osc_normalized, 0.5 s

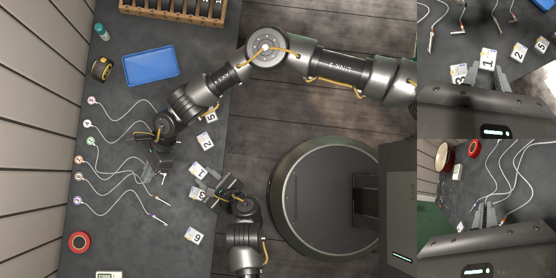R 728 -80 72, 36 69 -63, 45 -72 -53, 5. L 565 -85 29, 55 -46 -70, -64 -77 0, 34. Base. Camera 557 -89 1372, 0 -8 -100, -100 -2 0

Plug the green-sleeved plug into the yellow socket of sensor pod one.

[-0.061, -0.024, 0.026, 0.199, 0.213, -0.003, 1.00, 0.237, -0.051, 0.241, -0.248, -0.080, -0.285, 1.00, 0.000, 0.000, 0.000]
